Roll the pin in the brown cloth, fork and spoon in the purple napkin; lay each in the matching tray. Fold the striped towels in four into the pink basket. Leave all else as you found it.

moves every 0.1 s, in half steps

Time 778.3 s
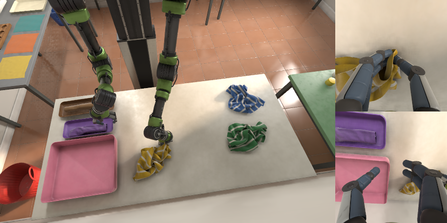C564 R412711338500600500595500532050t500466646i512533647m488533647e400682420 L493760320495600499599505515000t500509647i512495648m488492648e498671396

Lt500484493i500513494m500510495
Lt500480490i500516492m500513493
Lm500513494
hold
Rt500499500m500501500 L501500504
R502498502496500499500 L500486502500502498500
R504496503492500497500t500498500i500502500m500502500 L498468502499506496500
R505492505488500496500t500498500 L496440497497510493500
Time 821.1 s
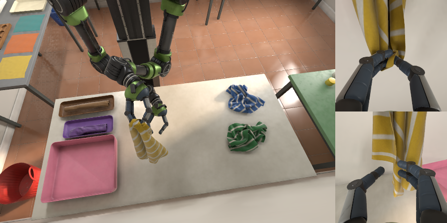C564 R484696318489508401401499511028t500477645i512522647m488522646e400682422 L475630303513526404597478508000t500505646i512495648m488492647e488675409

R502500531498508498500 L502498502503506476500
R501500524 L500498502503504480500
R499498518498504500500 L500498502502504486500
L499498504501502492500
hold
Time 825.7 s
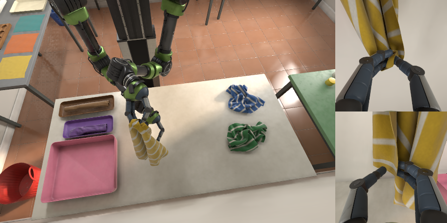C564 R482693306515507401401500485020t500481646i512518646m488518647e399682423 L475630303514527405594465504000t500505646i512495648m488492647e489675411

hold
hold
hold
hold
hold
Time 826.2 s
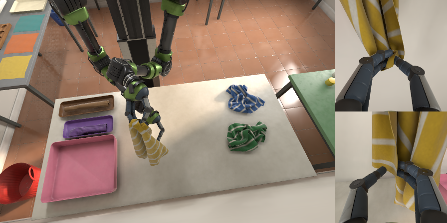C564 R482693306515507401401500485020t500481646i512518646m488518647e399682423 L475630303514527405594465504000t500505646i512495648m488492647e489675411

hold
hold
hold
hold
hold
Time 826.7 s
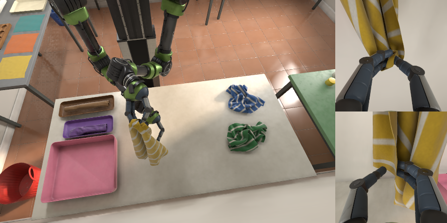C564 R482693306515507401401500485020t500481646i512518646m488518647e399682423 L475630303514527405594465504000t500505646i512495648m488492647e489675411

hold
hold
hold
hold
hold
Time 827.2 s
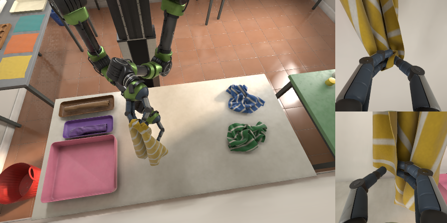C564 R482693306515507401401500485020t500481646i512518646m488518647e399682423 L475630303514527405594465504000t500505646i512495648m488492647e489675411

hold
hold
R498498500t500502500i500498500m500498500
Rt500504499m500497499
R496498499t500503500i500497500m500496500
R496498499t500504499i500497499m500496499
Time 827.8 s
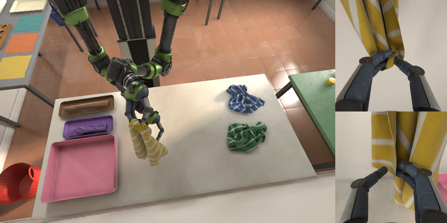C564 R482693306515507401401500485015t500484645i512516646m488515646e399682423 L475630303514527405594465504000t500505646i512495648m488492647e489675411

R496498499t500508497i500494498m500493498
R496498499t500504500i500496500m500496500
R496498499
R496498499t500501502i500498501m500498501
R496498499t500503501i500497501m500496501
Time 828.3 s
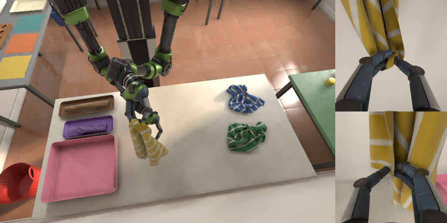C564 R481693305515507401401500485005t500489645i512512646m488510646e399682423 L475630303514527405594465504000t500505646i512495648m488492647e489675411

R496498499t500504500i500496500m500495500
Rt500505500i500495500m500495500
Rt500505500i500495500m500494500
Rt500505500i500495500m500494500
Rt500506499i500494499
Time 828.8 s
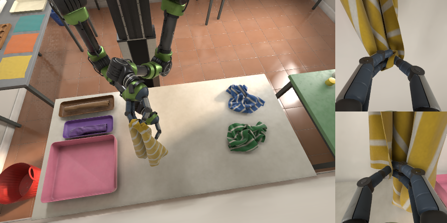C564 R480693305515507401401500485000t500492647i512507648m488506649e399682423 L475630303514527405594465504000t500505646i512495648m488492647e489675411

Rt500502499i500493499
Rt500507497i500495498m500493497
Rt500514493i500490495m500487494
Rt500520490i500486493m500483492
Rt500521489i500485492m500483491
Ri500486493
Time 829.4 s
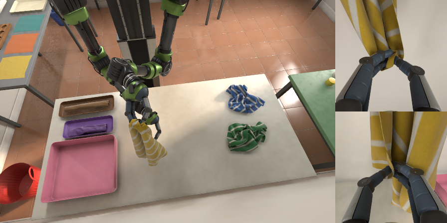C564 R480693305515507401401500485000t500494646i512505647m488504648e399682423 L475630303514527405594465504000t500505646i512495648m488492647e489675411

Rt500519490
hold
hold
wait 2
R493496503499498504500 L506498503500500502500
R485494504497496510500 L514498502501502508500
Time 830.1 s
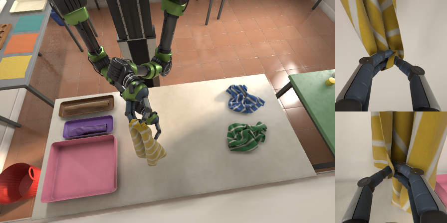C564 R480693305515507401401500485000t500494646i512505647m488504648e399682423 L475630303514527405594465504000t500505646i512495648m488492647e489675410

R473490504495494518500 L524496501500506516500
R465488505494492525500 L532494503499508522500
R459482504493492531500 L540494504498510526500
R455480506491494535500 L542494504500512528500
R455478504491494537500 L542496504500512530500
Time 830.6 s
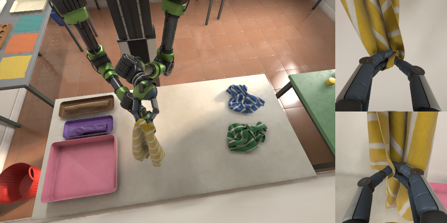C564 R474691305519506402403484481000t500494646i512505647m488504648e396681427 L481630303506528404598478499000t500505646i512495648m488492647e493676411

R455478504493496537500 L540496504500512530500
R457474502493496537500 L540498506500512530500
R459472502495498536500 L538498505500512528500
R459472502495498536500 L538498505500512528500
R460470500497500534500 L535498507500512528500
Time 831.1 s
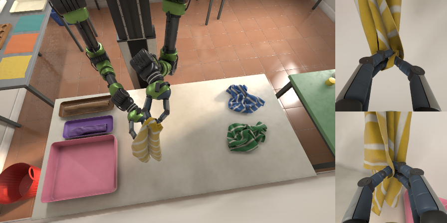C564 R465686305520506402412458479000t500494646i512505647m488504648e395681431 L489630303491528404600499490000t500505646i512495648m488492647e499678412

R460468500497498534500 L535502507502512529500
R462466500495498534500 L535506507504512529500
R462462498493496533500 L533508507506512529500
R464460499493496535500 L533510509506512529500
R464458499491494537500 L531514509508512529500
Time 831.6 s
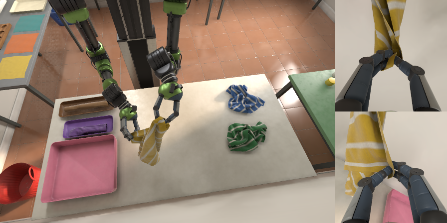C564 R456678305521508403427435479000t500495646i512505647m488504648e395681432 L496631304475526407595523481000t500505646i512495648m488492647e504678414

R466458499491494537500 L531516511510512530500
R468456499491494537500 L527518510512514528500
R472454500491494537500 L525518510512514528500
R474454498491492535500 L521520507512512528500
R476454499491492535500 L517520507512512526500
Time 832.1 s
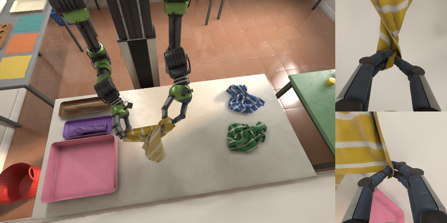C564 R449669304524507403449416481000t500495646i512504647m488504648e396681430 L502635305461527412586544475000t500505646i512495648m488492647e509679414

R478454497489494535500 L515520508512512526500
R480452497489494537500 L513518508512512526500
R482452495489494537500 L513520510514512526500
R484450496491494535500 L510522512517512525500
R487448494491496535500 L510524514517512525500
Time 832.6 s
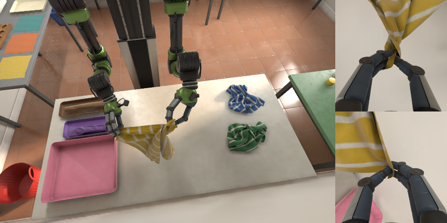C564 R446660303527507404471405485000t500495646i512504646m488505648e399682424 L504639307449527418575560473000t500505646i512495648m488492647e512678413

R487448494489496535500 L508524513517512525500
R489448492489496533500 L506524513517512523500
R491450493489496531500 L504524513519512523500
R493458495492496525500 L503520510516510518500
R496468497495496520500 L501514508512508514500
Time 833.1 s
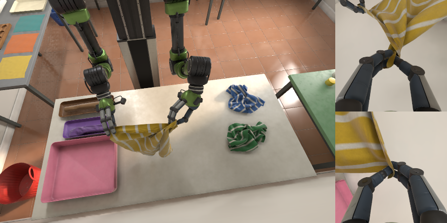C564 R443649301529507405497400492000t500495645i512504646m488505648e402681416 L505645309437527427560577477000t500505646i512495648m488492647e515678413

R498482500496498512500 L499508506507506507500
hold
L499500504
hold
hold
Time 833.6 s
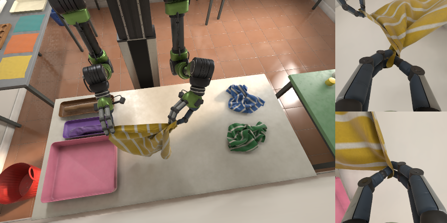C564 R443647301529507405502400494000t500495645i512504646m488505648e403681414 L505646310434527430557579478000t500505646i512495648m488492647e516678412

hold
hold
R498498502
L498498502
hold
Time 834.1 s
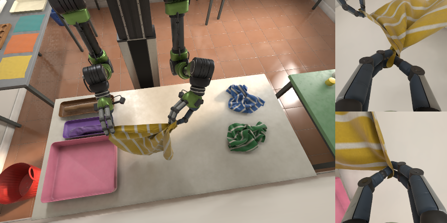C564 R443647301529507405502400494000t500495645i512504646m488505648e403681414 L505646310434527430557579478000t500505646i512495648m488492647e516678412

hold
L497500504
hold
hold
hold
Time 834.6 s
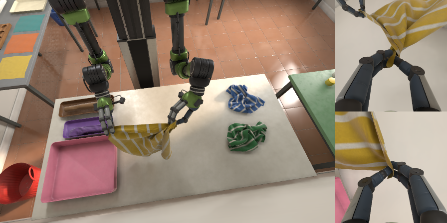C564 R443647301529507405502400494000t500495645i512504646m488505648e403681414 L505646310434527430557579478000t500505646i512495648m488492647e516678412

hold
hold
hold
hold
hold
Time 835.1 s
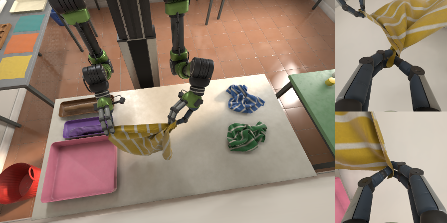C564 R443647301529507405502400494000t500495645i512504646m488505648e403681414 L505646310434527430557579478000t500505646i512495648m488492647e516678412

hold
hold
hold
hold
hold
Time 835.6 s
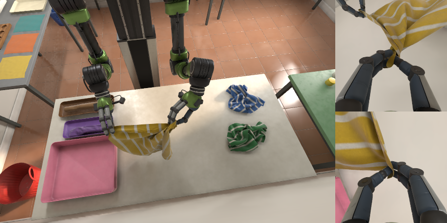C564 R443647301529507405502400494000t500495645i512504646m488505648e403681414 L505646310434527430557579478000t500505646i512495648m488492647e516678412

hold
hold
hold
hold
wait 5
L500498502501498504500
